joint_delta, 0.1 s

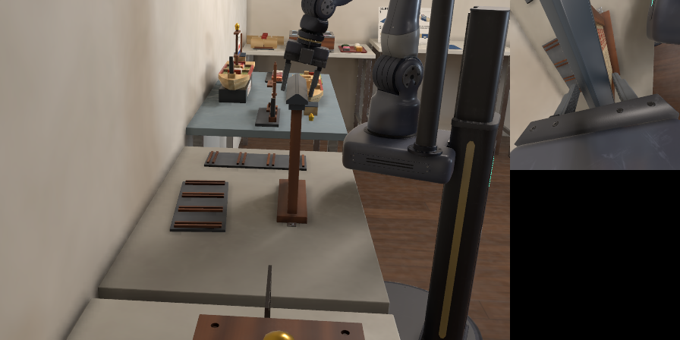R joints -52 3 112 -7 55 125, 274 240 327, 18 7 -98, -92 -35 -20, 64. Torso joints 517. Base. Camera -253 1674 635, 39 -86 -33, -91 -42 2

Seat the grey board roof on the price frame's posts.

R500495498501504499500 B500500500
